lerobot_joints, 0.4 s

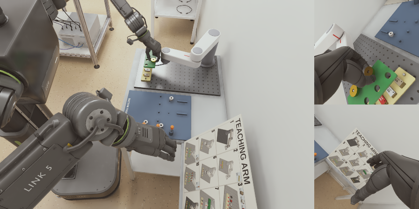R joints 147 79 -128 129 80 -73 50, 443 -301 356, 0 0 -100, 100 0 0, 81, tips 13 -10 103, 18 89 104, 3 90 105, -11 90 102, -24 88 86. L joints 100 69 -127 117 51 -34 47, 477 265 119, -1 1 -100, -93 37 2, 11, tips 15 -23 104, 13 -57 105, 6 -36 56, -8 -33 49, -18 -34 44. Torso joints 767. Base. Camera 439 -487 807, 5 57 -82, 100 -5 2
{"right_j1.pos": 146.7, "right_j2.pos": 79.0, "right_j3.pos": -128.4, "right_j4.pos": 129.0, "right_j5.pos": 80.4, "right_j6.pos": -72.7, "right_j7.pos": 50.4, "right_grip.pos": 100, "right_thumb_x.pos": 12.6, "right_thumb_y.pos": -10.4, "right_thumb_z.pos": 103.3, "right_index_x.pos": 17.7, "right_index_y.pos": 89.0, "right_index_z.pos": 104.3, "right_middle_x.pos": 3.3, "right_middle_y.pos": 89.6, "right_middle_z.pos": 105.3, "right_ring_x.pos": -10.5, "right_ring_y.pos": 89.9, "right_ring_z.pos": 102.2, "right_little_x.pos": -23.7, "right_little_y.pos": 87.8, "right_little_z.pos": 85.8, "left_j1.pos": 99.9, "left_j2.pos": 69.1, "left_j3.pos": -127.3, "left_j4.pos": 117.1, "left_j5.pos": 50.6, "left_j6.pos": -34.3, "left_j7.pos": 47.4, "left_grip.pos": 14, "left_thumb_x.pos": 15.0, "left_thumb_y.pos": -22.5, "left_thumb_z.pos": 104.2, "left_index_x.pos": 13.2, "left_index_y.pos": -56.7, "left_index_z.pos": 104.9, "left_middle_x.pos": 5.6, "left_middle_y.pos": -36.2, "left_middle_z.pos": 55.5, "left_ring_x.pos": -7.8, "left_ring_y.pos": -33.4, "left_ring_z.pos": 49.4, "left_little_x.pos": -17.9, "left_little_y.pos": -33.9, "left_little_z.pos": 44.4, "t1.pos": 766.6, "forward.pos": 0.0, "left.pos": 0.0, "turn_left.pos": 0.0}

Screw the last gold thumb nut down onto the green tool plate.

{"right_j1.pos": 146.8, "right_j2.pos": 78.9, "right_j3.pos": -128.3, "right_j4.pos": 128.9, "right_j5.pos": 80.5, "right_j6.pos": -72.8, "right_j7.pos": 50.3, "right_grip.pos": 100, "right_thumb_x.pos": 12.5, "right_thumb_y.pos": -10.3, "right_thumb_z.pos": 103.3, "right_index_x.pos": 17.8, "right_index_y.pos": 89.0, "right_index_z.pos": 104.3, "right_middle_x.pos": 3.3, "right_middle_y.pos": 89.6, "right_middle_z.pos": 105.3, "right_ring_x.pos": -10.6, "right_ring_y.pos": 89.9, "right_ring_z.pos": 102.2, "right_little_x.pos": -23.7, "right_little_y.pos": 87.8, "right_little_z.pos": 85.8, "left_j1.pos": 89.0, "left_j2.pos": 61.7, "left_j3.pos": -114.9, "left_j4.pos": 122.5, "left_j5.pos": 36.1, "left_j6.pos": -71.4, "left_j7.pos": 100.6, "left_grip.pos": 14, "left_thumb_x.pos": 13.2, "left_thumb_y.pos": -23.5, "left_thumb_z.pos": 103.0, "left_index_x.pos": 12.2, "left_index_y.pos": -58.7, "left_index_z.pos": 104.9, "left_middle_x.pos": 5.6, "left_middle_y.pos": -36.2, "left_middle_z.pos": 56.1, "left_ring_x.pos": -7.9, "left_ring_y.pos": -33.6, "left_ring_z.pos": 49.9, "left_little_x.pos": -17.8, "left_little_y.pos": -33.4, "left_little_z.pos": 45.1, "t1.pos": 765.1, "forward.pos": 0.1, "left.pos": 0.1, "turn_left.pos": 0.0}
